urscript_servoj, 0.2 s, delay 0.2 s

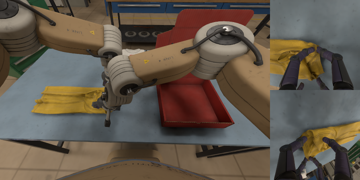R joints 99 -17 -102 91 -58 -17 107, 338 144 45, 27 41 -87, -4 91 41, 44, tips 0 -31 146, 0 30 147. L joints 111 -4 -124 80 -67 13 -99, 464 125 39, 17 17 -97, 0 -99 -17, 2, tips 0 10 145, 0 -8 145. Torso joints 424. Base. Head 0 52. Camera 105 1 486, 61 0 -79, 0 -100 0
servoj([1.7269, -0.2937, -1.7725, 1.5914, -1.0100, -0.2993, 1.8718]) # right
rq_move(166) # right
set_thumb([0.000, -0.031, 0.146]) # right
set_index([0.000, 0.030, 0.147]) # right
servoj([1.9438, -0.0763, -2.1572, 1.3877, -1.1757, 0.2320, -1.7194]) # left
rq_move(252) # left
set_thumb([0.000, 0.010, 0.145]) # left
set_index([0.000, -0.008, 0.145]) # left
set_torso([0.424])
set_base([0.000, 0.000, 0.0000])
set_head([-0.0010, 0.9073])

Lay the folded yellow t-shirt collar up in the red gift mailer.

servoj([1.6900, -0.2974, -1.7620, 1.5731, -1.0242, -0.3259, 1.8461]) # right
servoj([1.9513, -0.0748, -2.1539, 1.3912, -1.1793, 0.2361, -1.7192]) # left
rq_move(255) # left
set_thumb([0.000, 0.005, 0.143]) # left
set_index([0.000, -0.001, 0.142]) # left
set_torso([0.421])
set_base([0.000, 0.000, -0.0001])
